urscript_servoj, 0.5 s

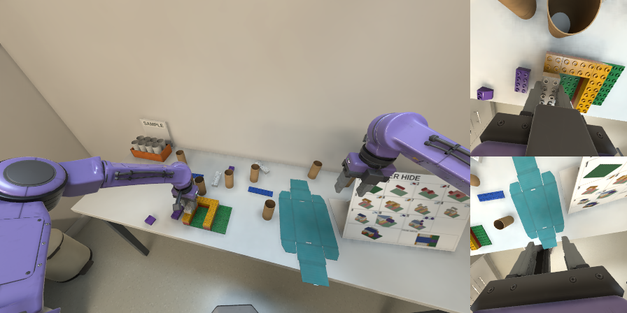R joints 127 80 69 116 -33 -126 -85, 421 -358 308, 0 0 -100, -26 -97 0, 51. L joints 108 29 42 91 -54 -62 51, 527 185 69, 0 0 -100, -25 -97 0, 30. Torso joints 795. Base. Camera 133 -3 717, 73 -2 -68, -3 -100 0
servoj([2.2133, 1.3935, 1.1969, 2.0218, -0.5835, -2.1932, -1.4813]) # right
rq_move(115) # right
servoj([1.8913, 0.5110, 0.7368, 1.5937, -0.9477, -1.0757, 0.8818]) # left
rq_move(172) # left
set_torso([0.795])
set_base([0.000, 0.000, 0.0000])

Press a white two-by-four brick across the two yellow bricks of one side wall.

servoj([2.2056, 1.3773, 1.1951, 2.0054, -0.5882, -2.1832, -1.4903]) # right
rq_move(114) # right
servoj([1.8417, 0.4898, 0.7319, 1.5456, -0.9576, -1.0460, 0.8561]) # left
rq_move(200) # left
set_base([0.000, 0.000, 0.0003])
